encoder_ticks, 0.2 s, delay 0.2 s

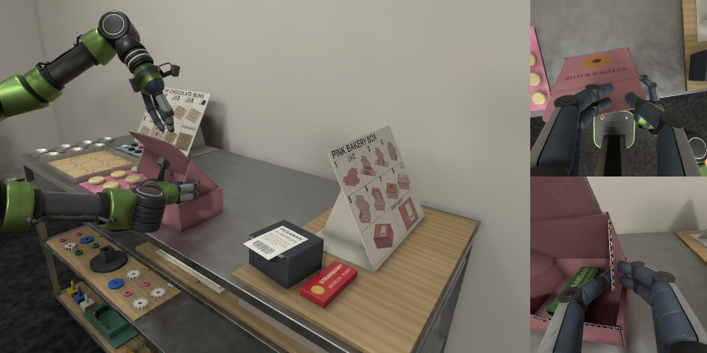R joints 0 -3 74 91 -60 -9, 596 -75 116, 92 35 -19, 36 -93 -1, 0, tips 0 -9 143, 12 5 144, -12 8 144. L joints -22 17 106 32 -93 112, 569 -21 275, 31 -1 -95, -7 -100 -1, 16, tips 0 17 145, 12 -15 146, -12 -16 147. Torso joints 747. Base. Camera 190 -832 463, 62 70 -35, 76 -65 2
2044,2019,2892,3085,1365,1943,0,0,-9,143,12,5,144,-12,8,144,1802,2243,3256,2417,991,3318,16,0,17,145,12,-15,146,-12,-16,147,747,0,0,2048

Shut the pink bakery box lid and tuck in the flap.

2044,2020,2892,3081,1364,1943,0,0,7,134,12,-22,126,-12,8,145,1800,2251,3238,2418,1001,3315,16,0,17,146,12,-16,147,-12,-16,147,747,0,0,2048
